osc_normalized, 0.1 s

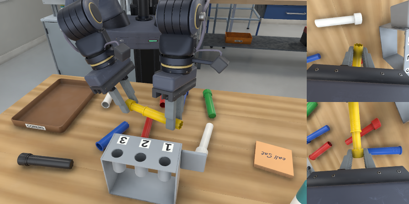R 643 33 72, 3 38 -93, 85 -49 -18, 26. L 708 148 73, 20 -1 -98, 85 -49 18, 21. Camera 1077 134 389, -81 -7 -58, -7 100 -2

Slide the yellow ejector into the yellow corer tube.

[0.027, 0.046, -0.001, 0.000, 0.000, 0.000, 1.00, 0.001, 0.002, -0.001, 0.000, 0.000, 0.000, 1.00]
